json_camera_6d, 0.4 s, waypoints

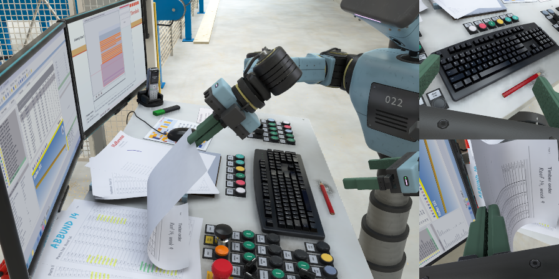R -29 0 839, -75 62 26, 66 65 36, 1. L 316 70 867, -69 10 72, 68 -27 68, 110. Camera 578, -1 -90 -43
{"right": {"position": [-0.029, 0.000, 0.839], "rotation": [-0.057, -0.441, 0.896, 0.664, 0.653, 0.364], "gripper": 0.001}, "left": {"position": [0.316, 0.070, 0.867], "rotation": [-0.262, -0.958, -0.118, 0.677, -0.270, 0.684], "gripper": 0.110}}

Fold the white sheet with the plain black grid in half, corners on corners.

{"right": {"position": [-0.032, 0.024, 0.847], "rotation": [-0.048, -0.440, 0.897, 0.658, 0.661, 0.360], "gripper": 0.000}, "left": {"position": [0.316, 0.070, 0.867], "rotation": [-0.262, -0.958, -0.118, 0.678, -0.270, 0.684], "gripper": 0.110}}
